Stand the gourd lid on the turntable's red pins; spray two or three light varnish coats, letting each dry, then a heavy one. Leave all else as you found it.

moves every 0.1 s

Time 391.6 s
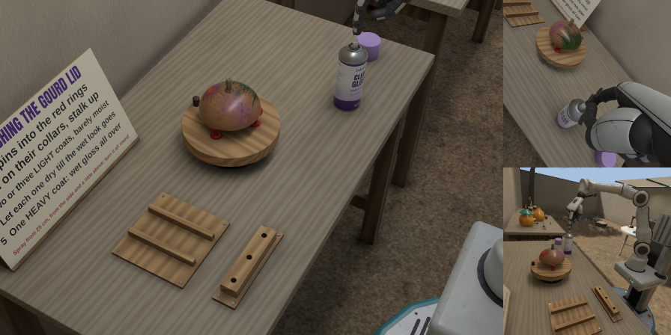C548 R579719559526596495405526517000t546611634i541656673m508557591r486553584l469553577e624658463

hold
hold
hold
hold
hold
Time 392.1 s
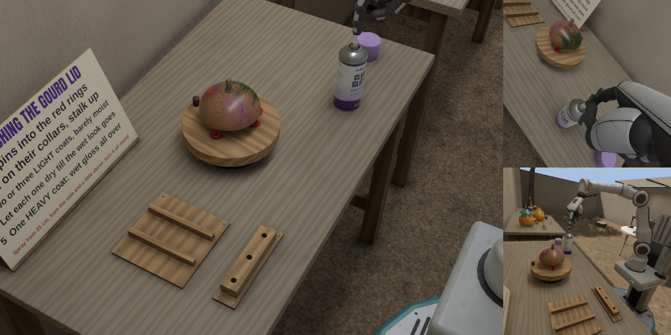C548 R579719559526596495405526517000t546611634i541656673m508557591r486553584l469553577e624658463

hold
hold
hold
hold
hold
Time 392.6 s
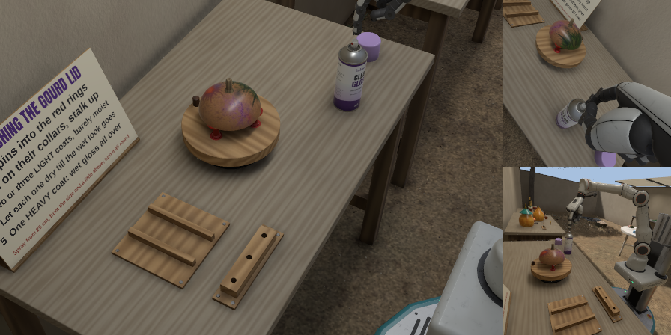C548 R579719559526596495405526517000t546611634i541656673m508557591r486553584l469553577e624658463

hold
hold
hold
hold
hold
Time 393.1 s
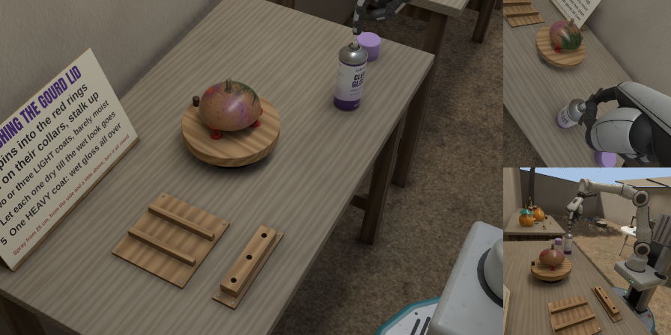C548 R579719559526596495405526517000t546611634i541656673m508557591r486553584l469553577e624658463

hold
hold
hold
hold
hold
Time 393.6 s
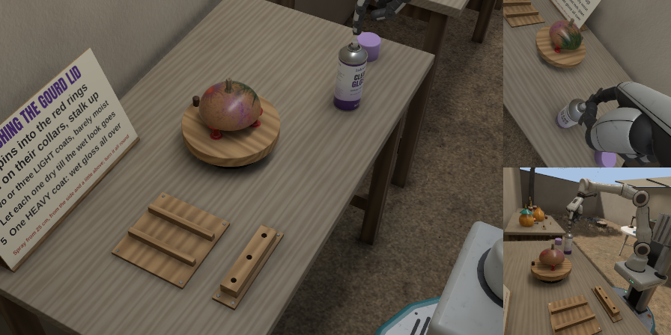C548 R579719559526596495405526517000t546611634i541656673m508557591r486553584l469553577e624658463

hold
hold
hold
hold
hold
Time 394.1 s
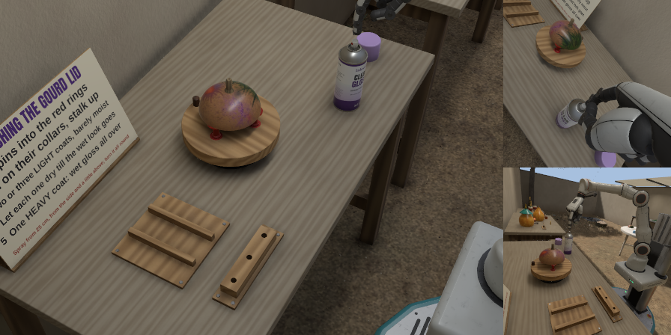C548 R579719559526596495405526517000t546611634i541656673m508557591r486553584l469553577e624658463

hold
hold
hold
hold
hold
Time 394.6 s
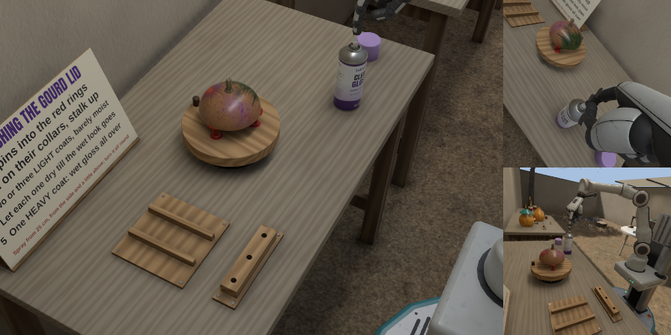C548 R579719559526596495405526517000t546611634i541656673m508557591r486553584l469553577e624658463

hold
hold
hold
hold
hold
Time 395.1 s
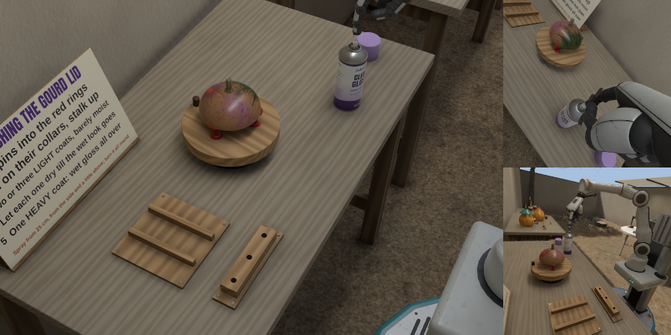C548 R579719559526596495405526517000t546611634i541656673m508557591r486553584l469553577e624658463

hold
hold
hold
hold
hold
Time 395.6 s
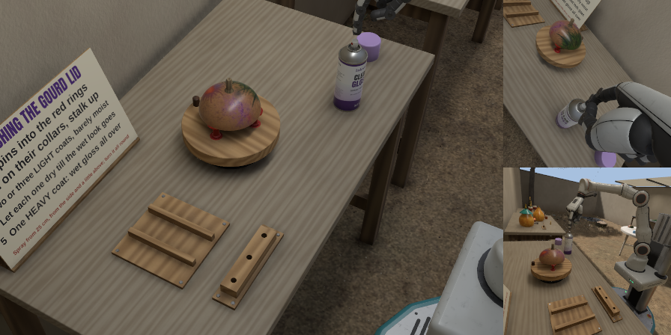C548 R579719559526596495405526517000t546611634i541656673m508557591r486553584l469553577e624658463

hold
hold
hold
hold
hold
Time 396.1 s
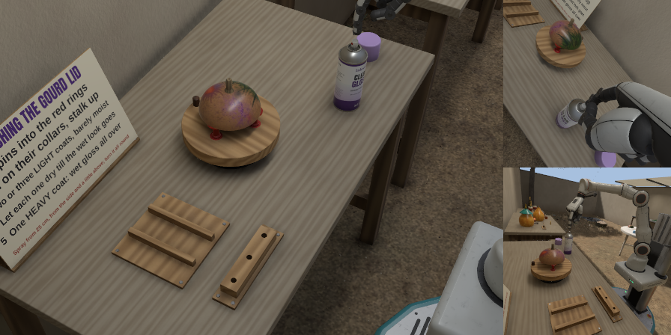C548 R579719559526596495405526517000t546611634i541656673m508557591r486553584l469553577e624658463

hold
hold
hold
hold
hold
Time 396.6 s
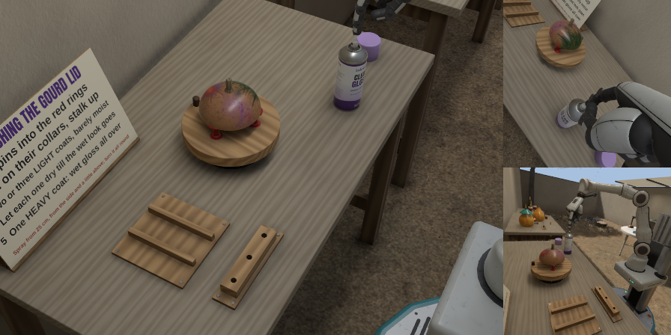C548 R579719559526596495405526517000t546611634i541656673m508557591r486553584l469553577e624658463

hold
hold
hold
hold
hold
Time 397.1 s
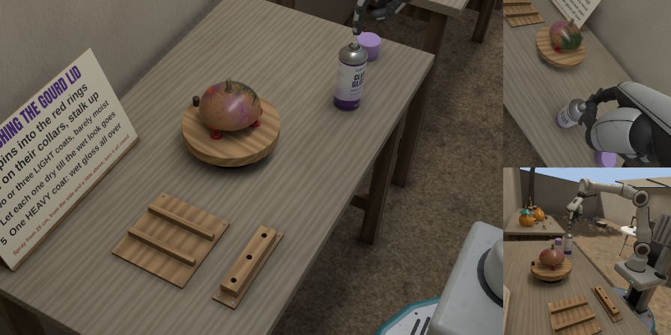C548 R579719559526596495405526517000t546611634i541656673m508557591r486553584l469553577e624658463

hold
hold
hold
hold
hold
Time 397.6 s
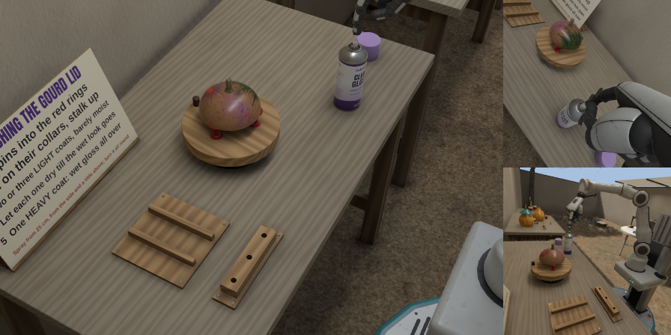C548 R579719559526596495405526517000t546611634i541656673m508557591r486553584l469553577e624658463

hold
hold
hold
hold
hold
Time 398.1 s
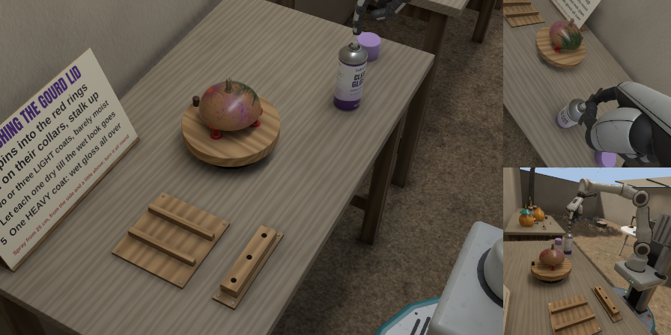C548 R579719559526596495405526517000t546611634i541656673m508557591r486553584l469553577e624658463

hold
hold
hold
hold
hold
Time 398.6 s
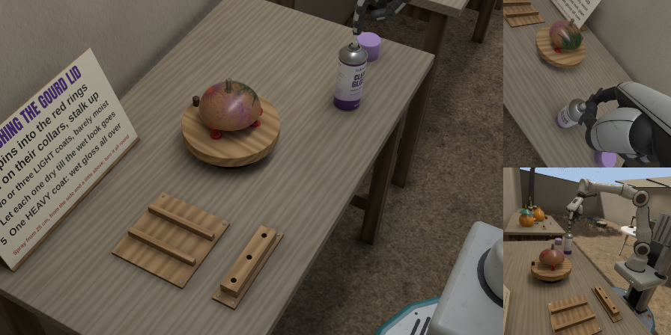C548 R579719559526596495405526517000t546611634i541656673m508557591r486553584l469553577e624658463

hold
hold
hold
hold
hold
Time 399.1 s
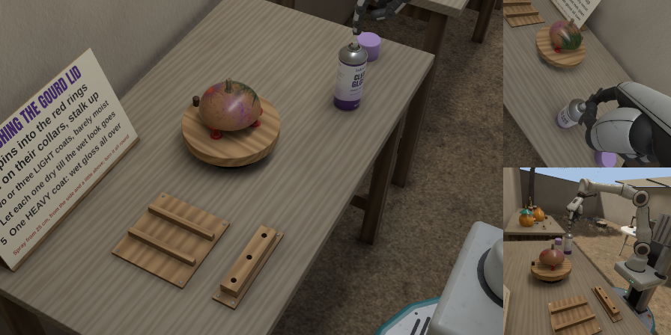C548 R579719559526596495405526517000t546611634i541656673m508557591r486553584l469553577e624658463

hold
hold
hold
hold
hold
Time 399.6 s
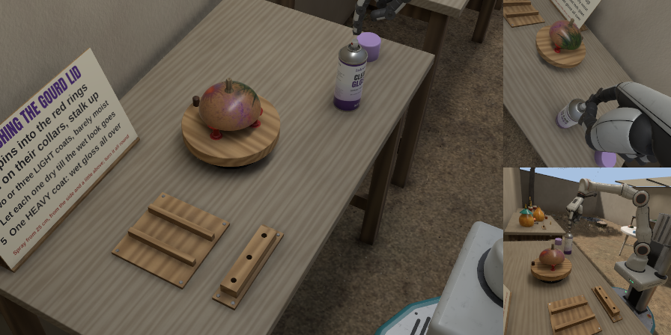C548 R579719559526596495405526517000t546611634i541656673m508557591r486553584l469553577e624658463

hold
hold
hold
hold
hold
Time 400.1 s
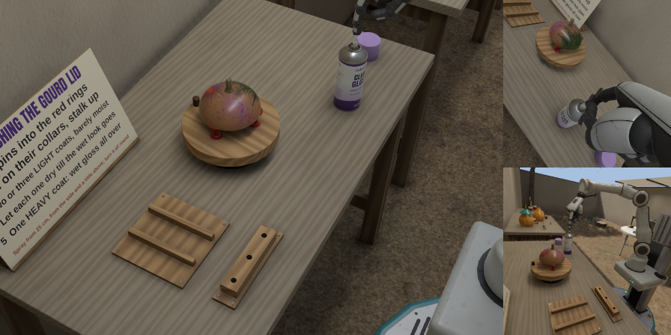C548 R579719559526596495405526517000t546611634i541656673m508557591r486553584l469553577e624658463

hold
hold
hold
hold
hold
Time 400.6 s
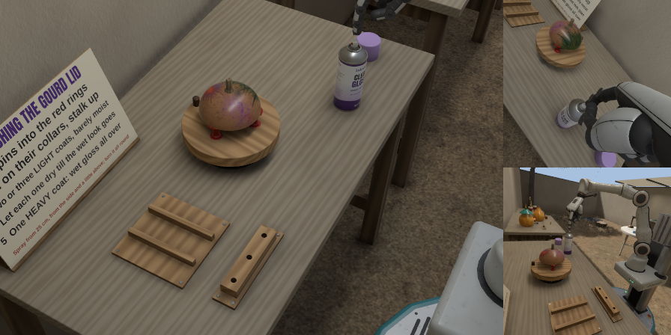C548 R579719559526596495405526517000t546611634i541656673m508557591r486553584l469553577e624658463

hold
hold
hold
hold
hold
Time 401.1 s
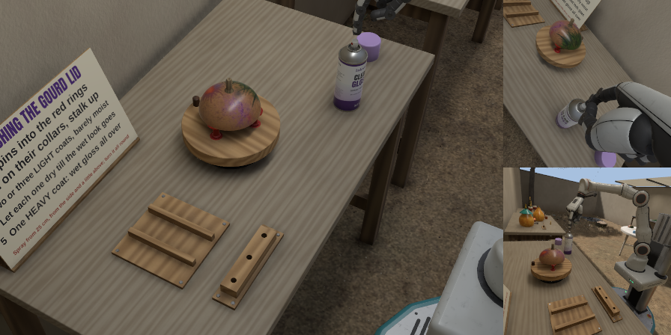C548 R579719559526596495405526517000t546611634i541656673m508557591r486553584l469553577e624658463

hold
hold
hold
hold
hold
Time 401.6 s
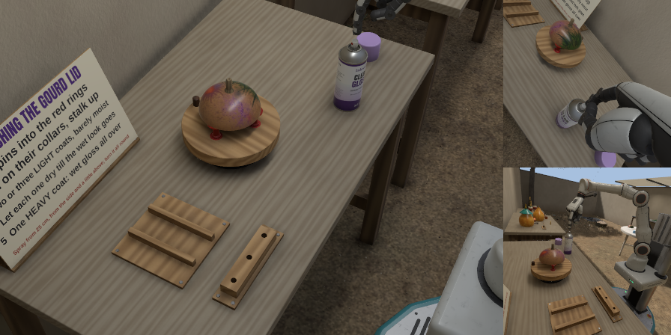C548 R579719559526596495405526517000t546611634i541656673m508557591r486553584l469553577e624658463

hold
hold
hold
hold
hold
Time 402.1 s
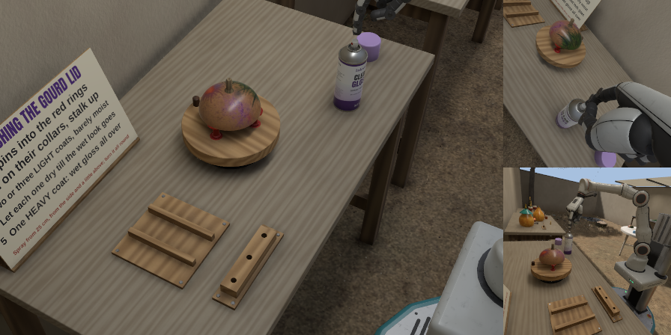C548 R579719559526596495405526517000t546611634i541656673m508557591r486553584l469553577e624658463

hold
hold
hold
hold
hold
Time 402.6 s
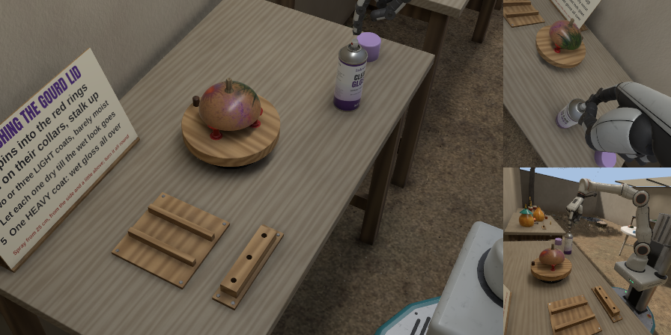C548 R579719559526596495405526517000t546611634i541656673m508557591r486553584l469553577e624658463

hold
hold
hold
hold
hold
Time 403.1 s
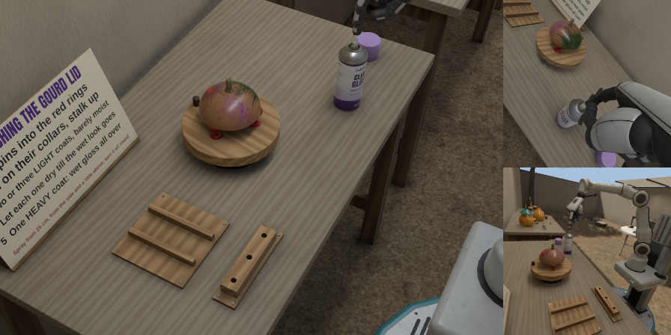C548 R579719559526596495405526517000t546611634i541656673m508557591r486553584l469553577e624658463

hold
hold
hold
hold
hold
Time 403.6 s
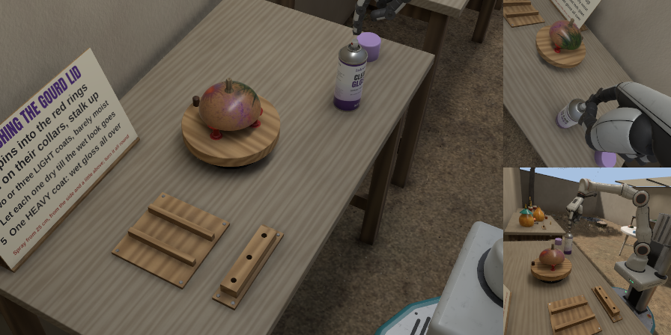C548 R579719559526596495405526517000t546611634i541656673m508557591r486553584l469553577e624658463

hold
hold
hold
hold
hold
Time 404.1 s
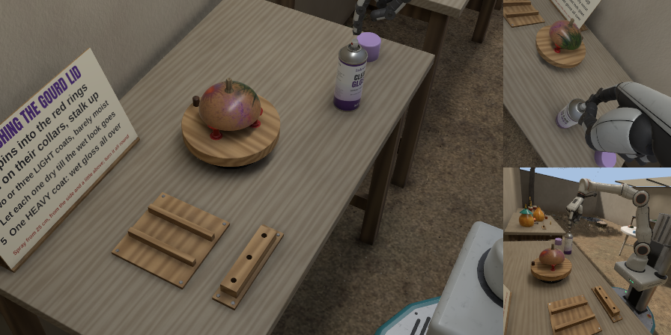C548 R579719559526596495405526517000t546611634i541656673m508557591r486553584l469553577e624658463

hold
hold
hold
hold
hold
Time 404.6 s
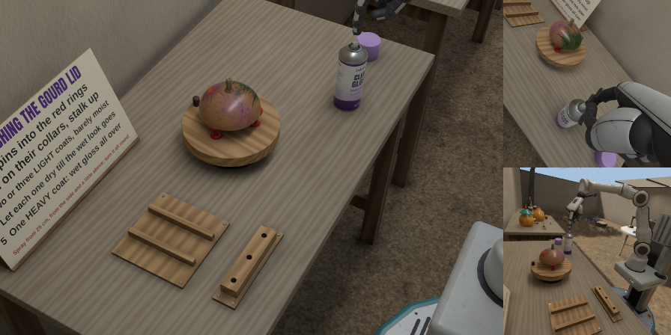C548 R579719559526596495405526517000t546611634i541656673m508557591r486553584l469553577e624658463

hold
hold
hold
hold
hold
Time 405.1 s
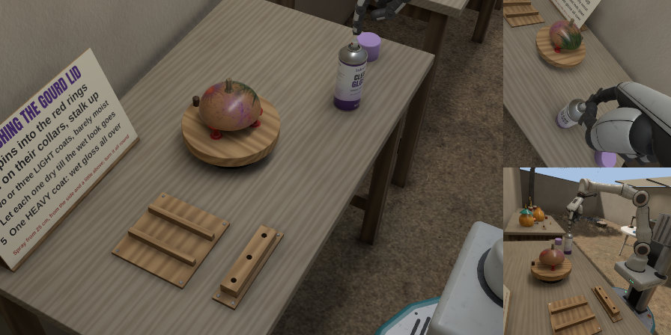C548 R579719559526596495405526517000t546611634i541656673m508557591r486553584l469553577e624658463

hold
hold
hold
hold
hold
